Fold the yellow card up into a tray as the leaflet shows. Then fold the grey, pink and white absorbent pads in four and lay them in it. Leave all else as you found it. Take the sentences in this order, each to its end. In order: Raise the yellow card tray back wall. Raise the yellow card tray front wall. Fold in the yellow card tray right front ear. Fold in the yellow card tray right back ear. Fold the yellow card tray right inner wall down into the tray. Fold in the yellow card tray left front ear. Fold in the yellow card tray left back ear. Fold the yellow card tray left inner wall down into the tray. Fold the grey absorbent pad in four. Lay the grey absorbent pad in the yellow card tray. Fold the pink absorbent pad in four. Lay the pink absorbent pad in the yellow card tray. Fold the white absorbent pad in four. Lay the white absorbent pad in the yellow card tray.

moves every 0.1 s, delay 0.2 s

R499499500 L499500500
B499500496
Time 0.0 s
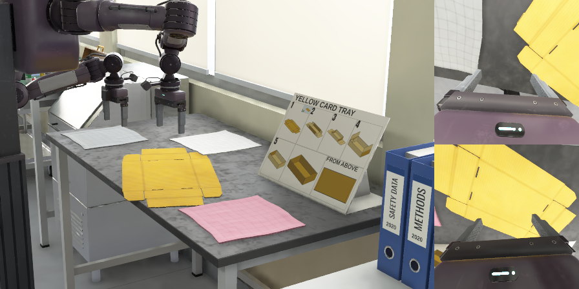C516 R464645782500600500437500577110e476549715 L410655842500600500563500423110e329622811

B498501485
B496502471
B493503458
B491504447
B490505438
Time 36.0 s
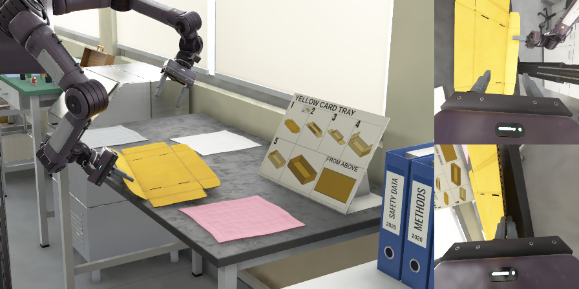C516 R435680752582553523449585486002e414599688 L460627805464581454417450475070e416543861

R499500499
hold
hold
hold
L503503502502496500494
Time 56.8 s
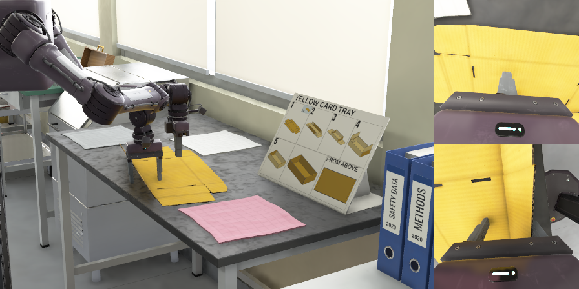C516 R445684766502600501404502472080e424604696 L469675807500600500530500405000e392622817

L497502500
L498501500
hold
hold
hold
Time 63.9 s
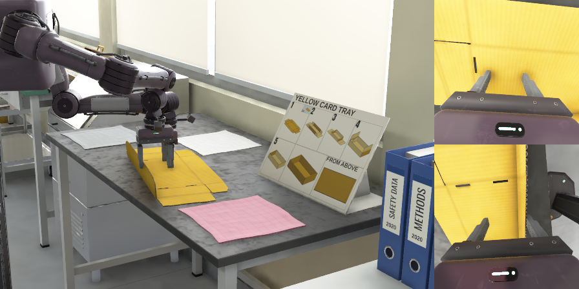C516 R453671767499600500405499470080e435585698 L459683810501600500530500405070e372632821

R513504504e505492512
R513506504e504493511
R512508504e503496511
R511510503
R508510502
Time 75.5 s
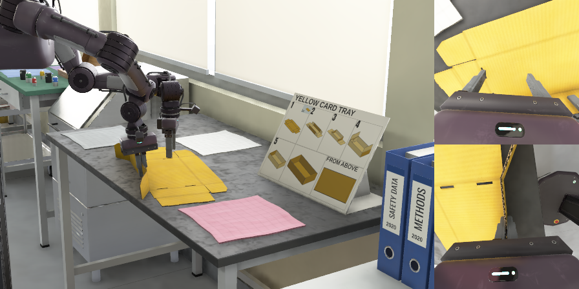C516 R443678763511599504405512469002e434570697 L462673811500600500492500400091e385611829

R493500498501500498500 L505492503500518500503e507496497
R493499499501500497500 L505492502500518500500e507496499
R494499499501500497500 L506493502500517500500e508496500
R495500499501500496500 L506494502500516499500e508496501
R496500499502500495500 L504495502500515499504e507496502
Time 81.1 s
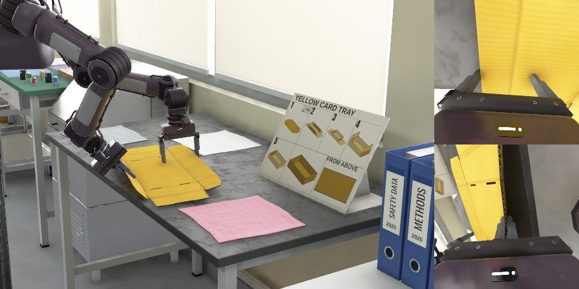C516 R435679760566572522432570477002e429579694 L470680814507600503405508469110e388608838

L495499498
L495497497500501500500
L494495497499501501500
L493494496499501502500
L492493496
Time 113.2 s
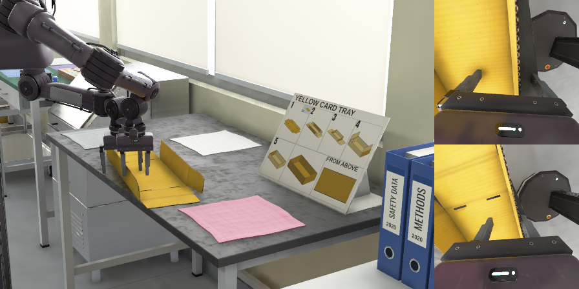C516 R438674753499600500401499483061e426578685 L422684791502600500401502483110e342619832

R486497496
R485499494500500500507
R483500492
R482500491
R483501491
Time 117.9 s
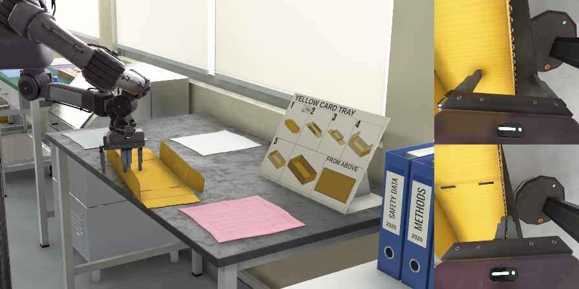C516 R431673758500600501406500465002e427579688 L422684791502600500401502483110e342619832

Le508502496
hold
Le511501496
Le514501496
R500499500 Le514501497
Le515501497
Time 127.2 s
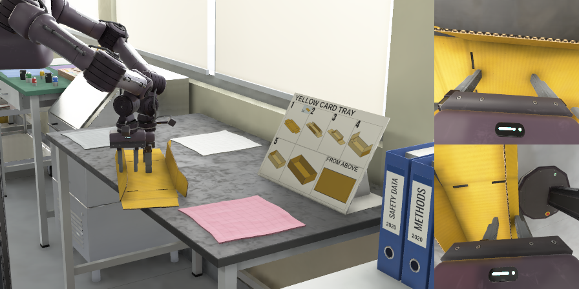C516 R431674761499600500401499484036e427581692 L442683802500600500517500401110e408579857

R481504484500500500527
R487507476
R493509473500500500522
R498509475
R500507481e494494484
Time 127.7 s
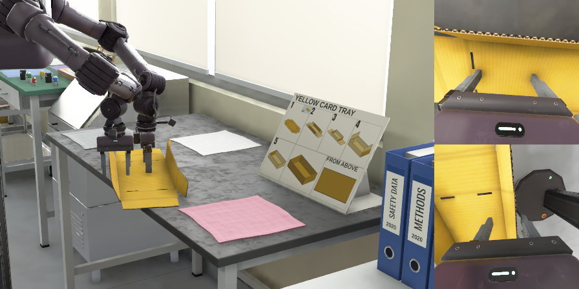C516 R422675752500600500401500484069e423582684 L442683802500600500517500401110e408579857

R500504491
hold
hold
R500500500
hold
R502500496
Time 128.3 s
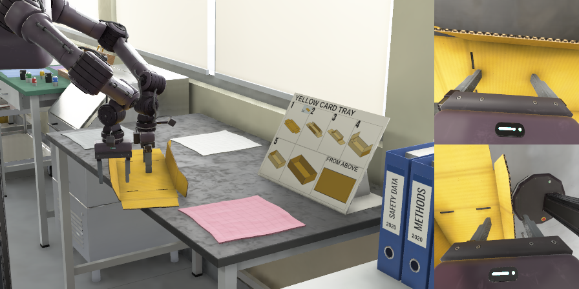C516 R422678746500600500401500484070e421580677 L442683802500600500517500401110e408579857

R506502485
R510503474
R511503469501499500500
R511503470
R510503473
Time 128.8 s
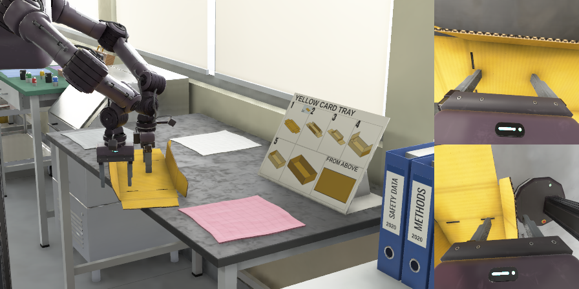C516 R426679737500600500401500483070e418578672 L442683802500600500517500401110e408579857

R509503476
R508502480
R508501485
R511501492
R514500498
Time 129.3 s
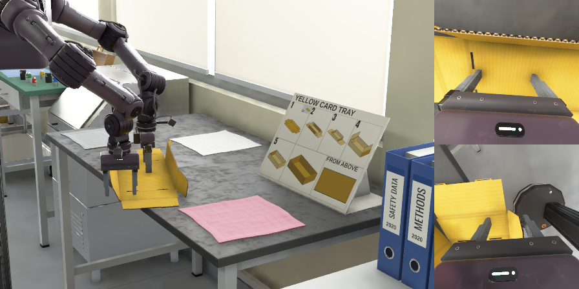C516 R431680723499600501402500483070e412573662 L442683802500600500517500401110e408579857

R517500503
R519500506e512500511
R521500510
R521500512
R517500516
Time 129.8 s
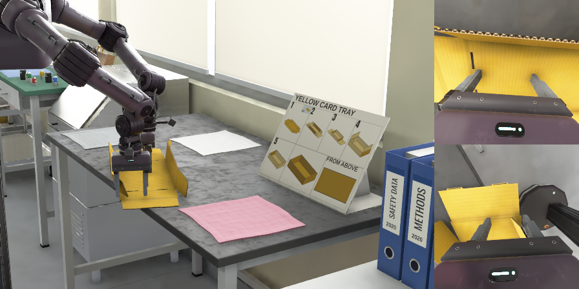C516 R440680724499600501402500483070e415572664 L442683802500600500517500401110e408579857

R513500520
R507501524
R503502526
R500500528
R498499528
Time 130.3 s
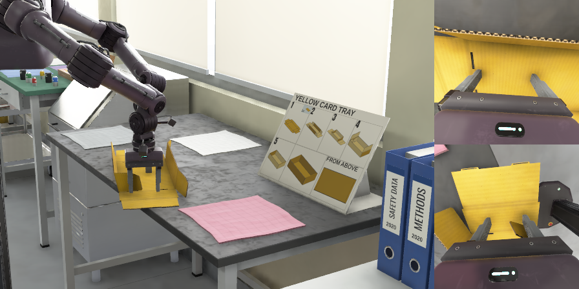C516 R447680734499600501402499483070e421574673 L442683802500600500517500401110e408579857

R496500526
R495500523
R495500518
R497500510
R499499495
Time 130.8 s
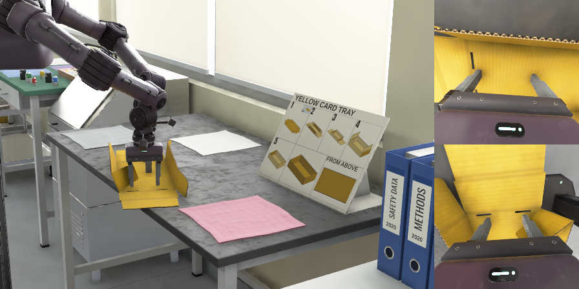C516 R446680748499600500402500483070e425578683 L442683802500600500517500401110e408579857

R501499481
R504500472e495491482
R507500470
R512499472
R515499473
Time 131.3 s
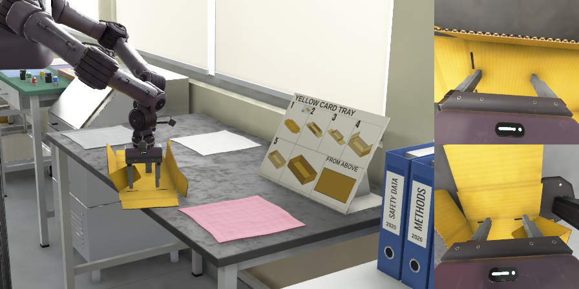C516 R446680740500600500402500483070e424577679 L442683802500600500517500401110e408579857

R519499474
R521499475
R521498476
R521499480
R523499486
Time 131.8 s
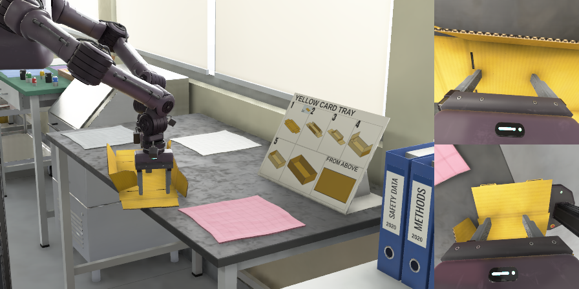C516 R456680725499600501401500483070e421573672 L442683802500600500517500401110e408579857

R525500493
R526500501
R525500506
R521500509
R514500508
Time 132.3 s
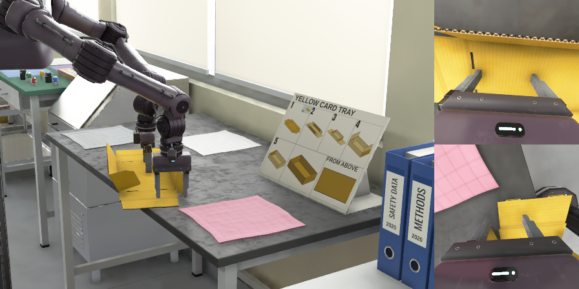C516 R470680720499600501402499483070e424572675 L442683802500600500517500401110e408579857

R506500505
hold
hold
hold
hold
hold
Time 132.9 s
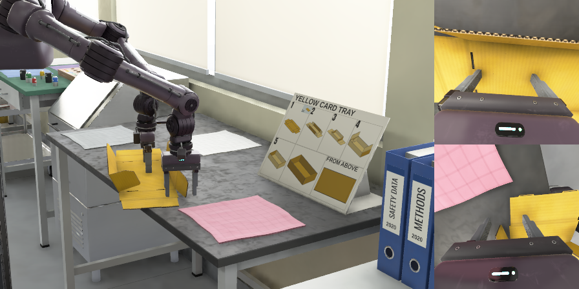C516 R475680723500600501401500483070e427573681 L442683802500600500517500401110e408579857

R500501500
hold
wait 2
R496500507
R492501513
R490502515e503500506
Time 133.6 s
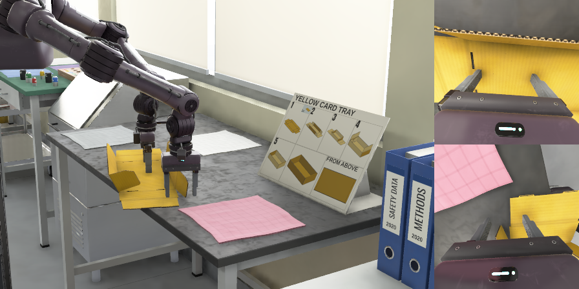C516 R475680723500600501401500483070e427573681 L442683802500600500517500401110e408579857

R490501513
R488500508
R486500502
R483500498
R480500496
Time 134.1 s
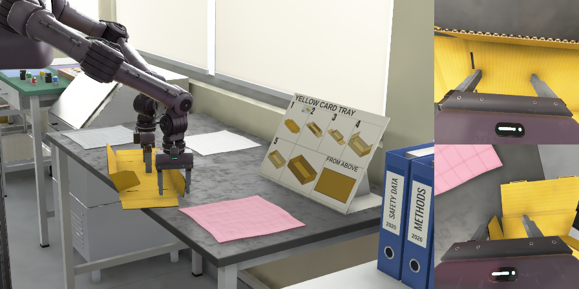C516 R469681729500600500401500483070e427573682 L442683802500600500517500401110e408579857

R477500498
R475500502
R475500506
R476500509
R481500514
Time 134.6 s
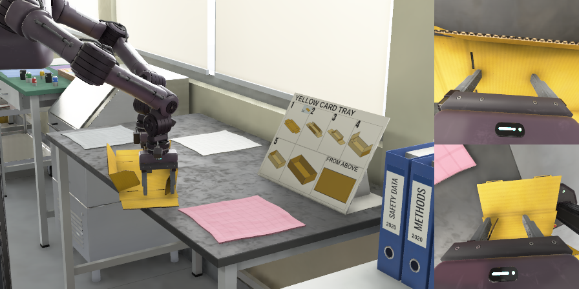C516 R457681728500600501401500483070e423573675 L442683802500600500517500401110e408579857

R486500519500500500506
R491500525
R494501528500500500521
R495502530
R495501530499500501529
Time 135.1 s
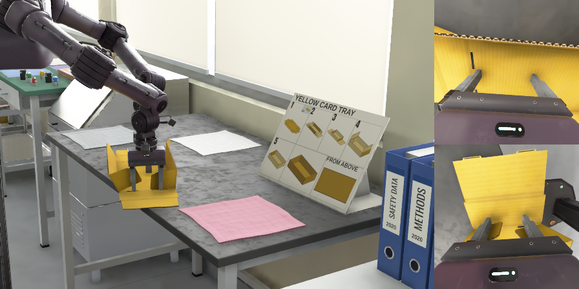C516 R449681738500600501401500483070e422576676 L442683802500600500517500401110e408579857

R496500527e510504523
R497500523500499500504
R498500518
R498500513
R499500507
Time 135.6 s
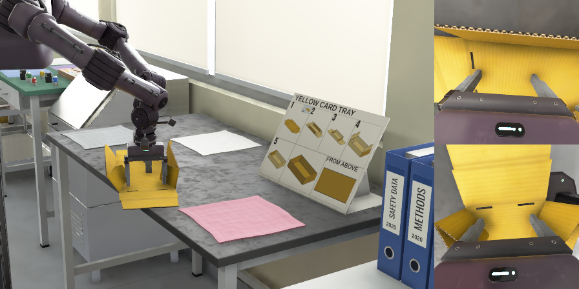C516 R446681752500600500402500482102e427579688 L442683802500600500517500401110e408579857

hold
hold
R502498487500500500492
R505495472500500500490
R507494462501500500484
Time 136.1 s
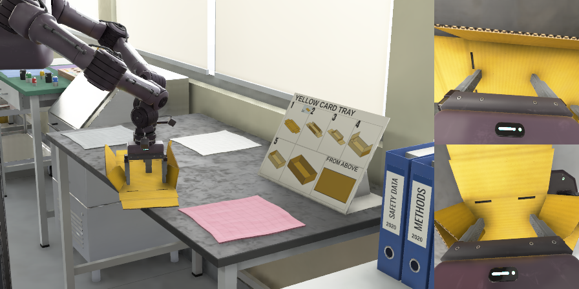C516 R446681754500600500402500482102e427580691 L442683802500600500517500401110e408579857

R507494460501499500479
R506494463501498500500
R505494468501498499500
R503494474501497499500
R501495478502495499496
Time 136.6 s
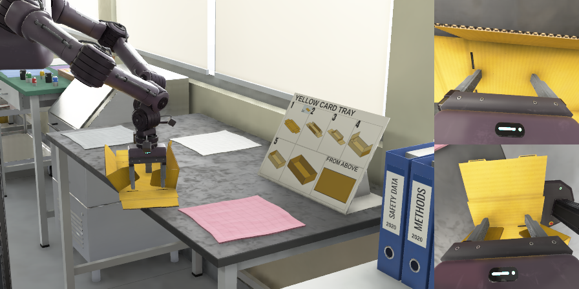C516 R450678734500600502402501480080e422575675 L442683802500600500517500401110e408579857

R501495481503493498500
R500495483504492497500e488487481
R500495485505490496500
R501495486506488495496
R499495487507486495500
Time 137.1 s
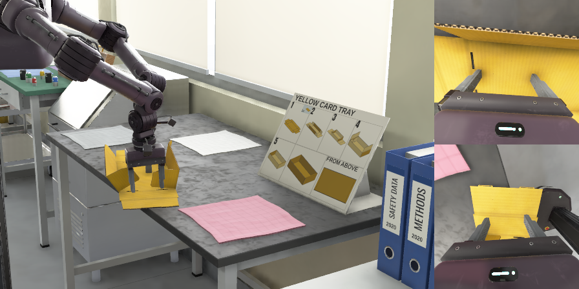C516 R451675722504600508405506469076e416569663 L442683802500600500517500401110e408579857

R499495488507485495500
R500496489507485495500
R500496490507485495500
R499496490507485495500
R499497490507485495500
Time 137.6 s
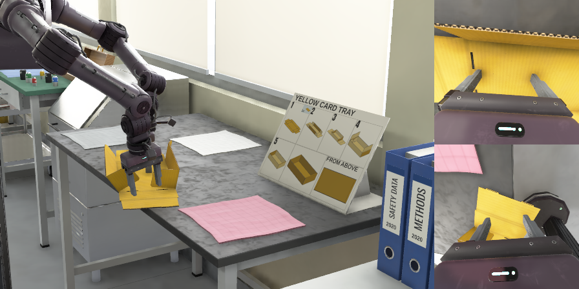C516 R451672715509597523419521446072e406563653 L442683802500600500517500401110e408579857

R499498490507486495500
R499498491507487496500
R499499490507487496500
R499501490507487495500
R498503489507486495500
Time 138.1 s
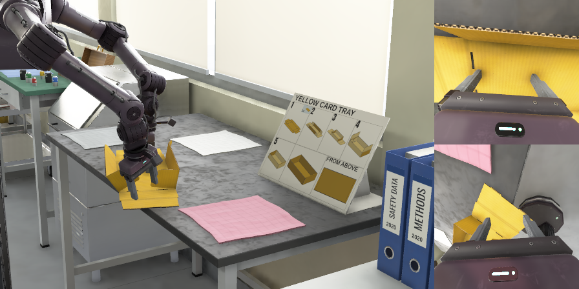C516 R450671709509592538439536429072e398559648 L442683802500600500517500401110e408579857

R499504490507485495500
R498507489507485495500
R498508489507485495500
R498509490507485495500
R498510490507485495500
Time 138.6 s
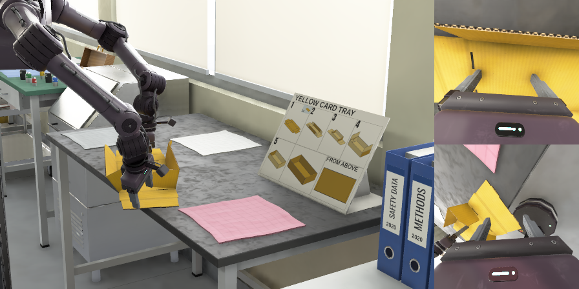C516 R449674702505585553464551422072e396559647 L442683802500600500517500401110e408579857

R498511490507486495500
R498512491507487495500
R497513492506487496500
R498514493505488496500
R499514495504490496500
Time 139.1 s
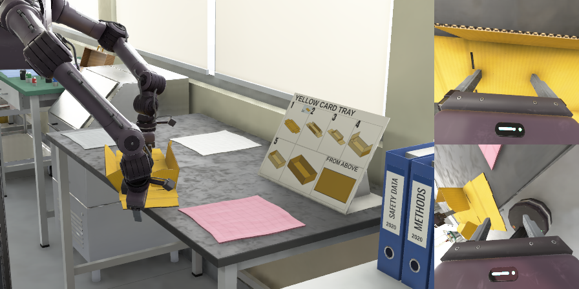C516 R448680697496576564492564424072e401564651 L442683802500600500517500401110e408579857

R499514496504491497500
R498515497503493498500
R499515500502495498500
R498517507501497499500
R497519514501498499500
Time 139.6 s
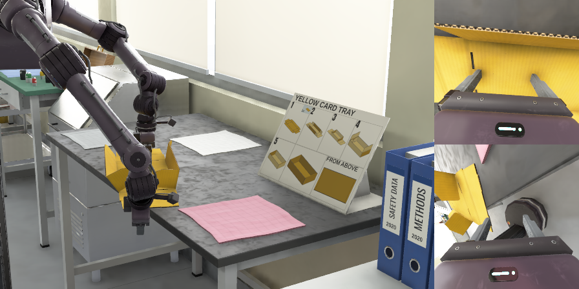C516 R448688694489571569509570429072e408572658 L442683802500600500517500401110e408579857

R497518518
R496515518
R497509511500500500500
hold
R500500501
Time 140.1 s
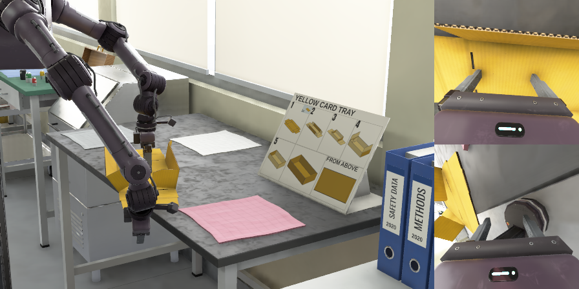C516 R446698701488570570512571431072e410580665 L442683802500600500517500401110e408579857

hold
L497509501500501500496
L497501500500502500500
L497491500500504500490
L497482499500506500500
L497476499500507500490
L495479498500508500500
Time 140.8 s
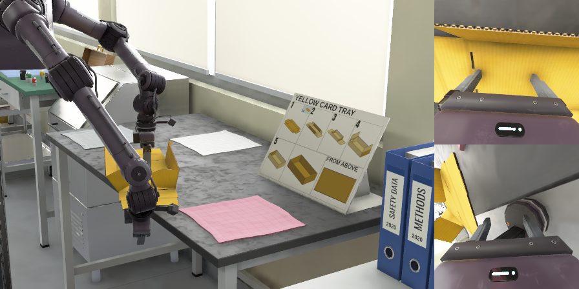C516 R447698701487570570511571431072e410581665 L442682801500600500514500401103e408579858

L494483497500510500492
L492485496500513500500
L489486494500515500491e505490500
L486486493500516500500e505490499
L484487492500517500493e504492499
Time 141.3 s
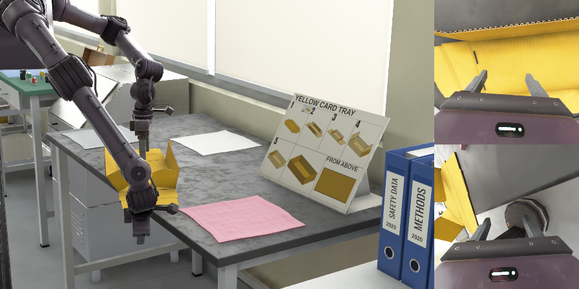C516 R446698701488570570512571431072e409581665 L440671799500600500496500400085e409574860

L483489492500518500500
L483492492500519500496
R499499501 L484494493500518500500
L485496492500517501500
L485498492500517501500
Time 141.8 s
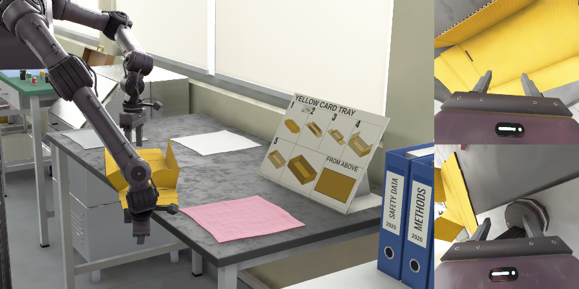C516 R446698701488570570512571431072e409581665 L432665795501600500463500407065e411569860

L485500492500517500496
L484500492500517500500
L484500492500518500500
L484500491499518500500
L485500492499517500497e504498492
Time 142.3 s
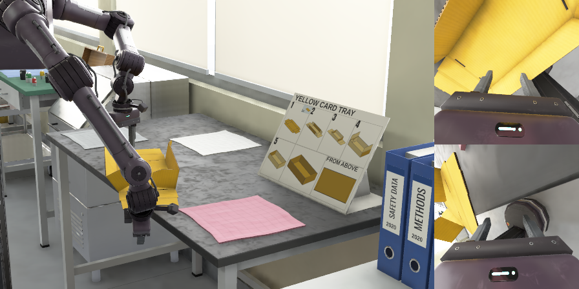C516 R446698701488570570512571431072e409581665 L424664790500600500434500425061e412569858

L485501492500517500500e505498491
L488501493500516500500e505498490
L490501495500514500500
L492501496500513500500
L494507498500513500500
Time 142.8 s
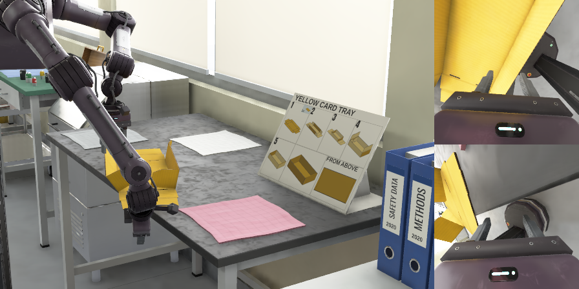C516 R446698702488570570512571431072e410581665 L416665785500600500413500451058e415569853

L497513498500512500500
L498519498500511500500
L498524499500510500500
L499523499499508500500
L499519500499506499478
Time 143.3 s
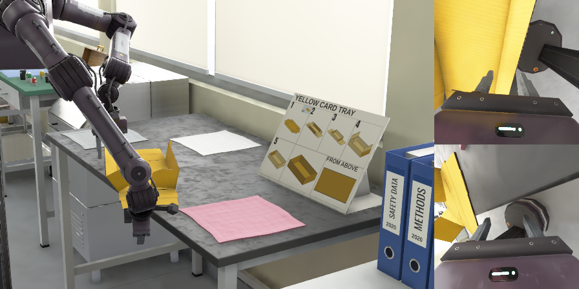C516 R446698702488570570512571431072e410581665 L414670783500600501404500473058e415570850

L499516500
L499513501500501500460
L504505502500500500460
L507499502500500500460
L509496502500500500467
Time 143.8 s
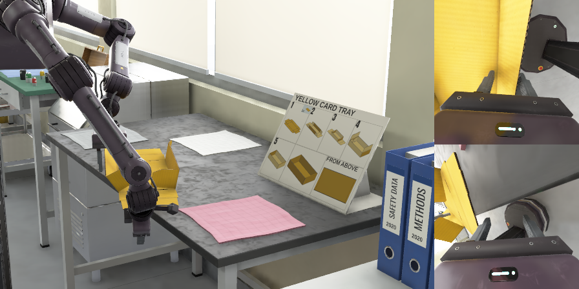C516 R446698702488570570512571431072e410581665 L414681783500600500401500483046e414575848

L507496502
L506496502
L505497502
hold
hold
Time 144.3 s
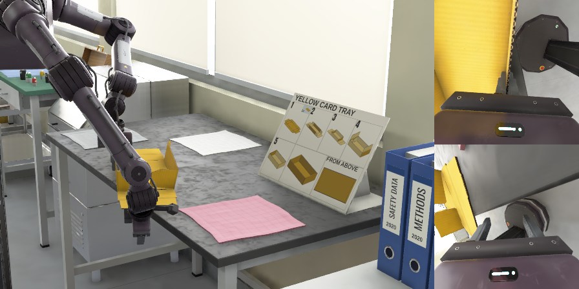C516 R446698702488570570511571431072e410581665 L418680783500600500401500483002e415574848

L499503501
L499506501
L499505500
Le501500497
hold
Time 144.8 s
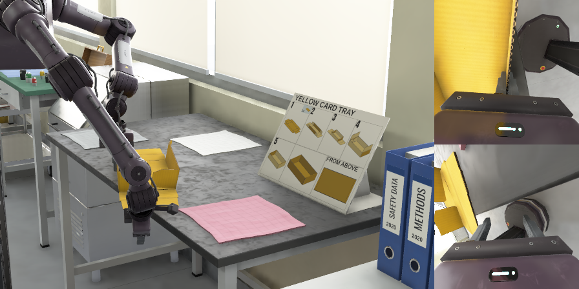C516 R446698701488570570512571431072e410581665 L419680783500600500401500483002e415574848

hold
R499496501 L499505500
R499491501 L499507500
R499485501
R499480502
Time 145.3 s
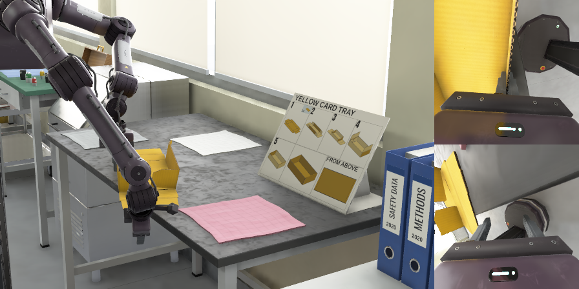C516 R446698702488570570512571431072e410580665 L419681783500600500402500483002e415574847

R500475504
R500472507
R499470510
R498469513
R497468517e493479488
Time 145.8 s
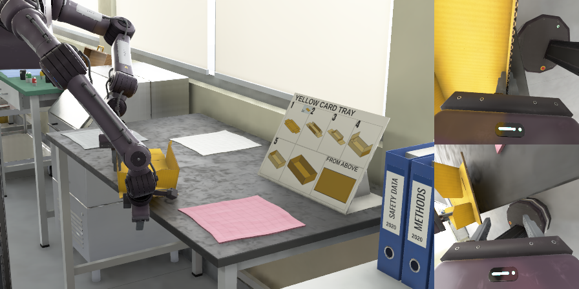C516 R446686703488571570512571430072e407571657 L419680783500600500402501483002e415574847

R497469521500500500500e495481490
R499472523497499500500
R501476522494499499500
R501485514496500499500
R500494506
